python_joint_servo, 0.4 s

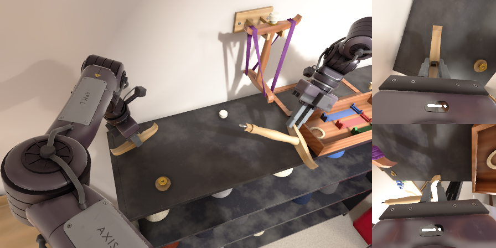R joints 118 53 -125 95 -60 46 -27, 483 -198 1126, -18 53 -83, -30 -83 -47, 14. L joints 100 32 -113 57 -71 26 47, 638 249 1067, 5 -21 -98, -94 -33 2, 23. Torso joints 848. Base. Camera 130 251 1661, 64 -21 -74, -33 -94 -2
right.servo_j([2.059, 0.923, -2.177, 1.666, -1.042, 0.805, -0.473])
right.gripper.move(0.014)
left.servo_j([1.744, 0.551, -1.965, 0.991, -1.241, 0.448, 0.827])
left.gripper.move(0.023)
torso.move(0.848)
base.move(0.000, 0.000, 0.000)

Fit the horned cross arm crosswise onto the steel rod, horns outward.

right.servo_j([2.058, 0.923, -2.177, 1.664, -1.042, 0.809, -0.474])
right.gripper.move(0.000)
left.servo_j([1.776, 0.682, -1.858, 1.199, -1.226, 0.644, 0.785])
left.gripper.move(0.001)
